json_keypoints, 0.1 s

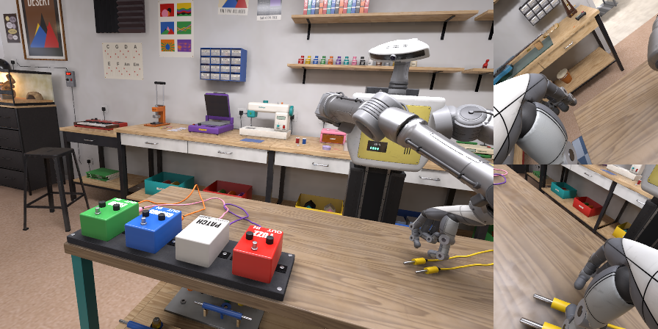R 588 40 30, 16 -27 -95, -87 -50 0, 12, tips 16 31 122, 18 71 124, 7 47 80, -11 44 71. L 559 378 286, 0 0 -100, -100 0 0, 104, tips 9 10 133, 25 -112 135, 6 -113 135, -11 -113 131. Base. Camera 1285 -189 382, -92 -30 -26, -32 95 5
{"right": {"points": [568.8, 71.9, 144.4, 601.4, 48.1, 30.3, 573.8, 32.1, 30.2], "thumb": [16.5, 31.0, 122.1], "index": [18.0, 71.1, 123.7], "middle": [7.0, 47.2, 80.4], "ring": [-10.8, 43.9, 71.1]}, "left": {"points": [559.3, 377.6, 406.4, 497.4, 377.6, 286.4, 621.1, 377.7, 286.4], "thumb": [8.8, 9.9, 133.1], "index": [24.9, -112.5, 134.8], "middle": [6.5, -112.6, 135.3], "ring": [-11.4, -113.3, 131.3]}, "base": [0.0, 0.0, 0.000]}

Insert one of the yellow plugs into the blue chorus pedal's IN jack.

{"right": {"points": [572.9, 65.1, 132.4, 604.6, 40.5, 18.2, 576.6, 25.3, 18.2], "thumb": [16.8, 30.8, 122.1], "middle": [7.0, 47.2, 80.6], "ring": [-10.9, 44.1, 70.6]}, "left": {"points": [559.1, 377.5, 406.4, 497.3, 377.8, 286.4, 621.0, 377.8, 286.4]}, "base": [-0.1, 0.0, 0.000]}
